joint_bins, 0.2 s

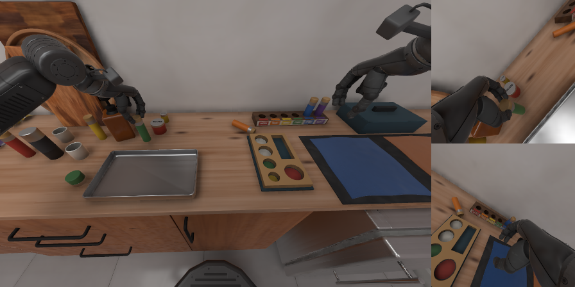R joints 133 68 -90 109 -93 90 -135, 470 -330 221, 0 0 -100, 100 -9 0, 42, tips 15 18 124, 23 75 126, 7 75 125, -10 40 66, -22 39 60. L joints 100 57 -69 100 78 -79 27, 554 269 131, 0 0 -100, -97 26 0, 22, tips 16 -27 124, 23 -64 125, 6 -64 125, -10 -42 57, -22 -41 52. Torso joints 205. Base. Head 0 37. Camera 145 0 410, 71 0 -71, 0 -100 0

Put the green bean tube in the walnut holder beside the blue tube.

128 128 128 128 128 128 128 111 128 128 128 128 128 128 128 128 128 128 128 128 128 128 128 135 122 130 124 128 119 133 20 129 127 128 128 128 128 128 128 128 127 128 128 128 128 128 128 128 128 128 128 128
